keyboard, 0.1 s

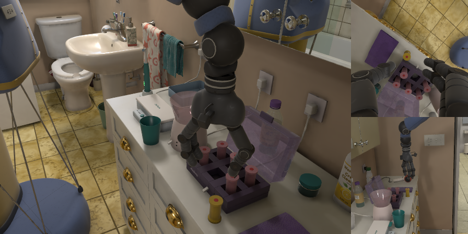R 85 423 556, 0 100 0, -86 0 51, 69, tips 0 -46 177, 15 45 178, -15 45 178. Camera 600, 0 49 87, 100 0 0

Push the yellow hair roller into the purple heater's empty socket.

> d4 f15 s1 q2
